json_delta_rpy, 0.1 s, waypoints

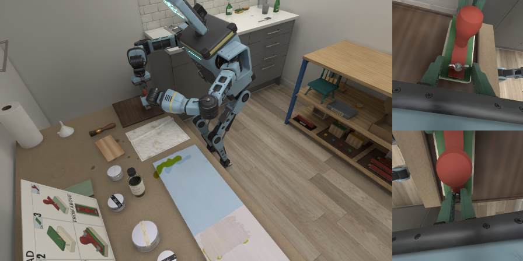R 512 -82 60, 0 0 -100, 100 8 0, 12. L 522 24 45, -7 -76 -64, -100 9 0, 51. Base. Camera 833 1173 845, -35 -65 -68, -86 51 -4

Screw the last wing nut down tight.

{"right": {"position": {"x": 0.7, "y": 1.1, "z": -0.3}, "rotation": {"roll": 0.0, "pitch": 0.0, "yaw": -27.4}, "grip": 0.00}, "left": {"position": {"x": -0.3, "y": 0.6, "z": 1.3}, "rotation": {"roll": 0.0, "pitch": 0.0, "yaw": 0.2}, "grip": 0.37}, "base": {"forward": 0.2, "left": -0.1, "turn_left": 0.0}}
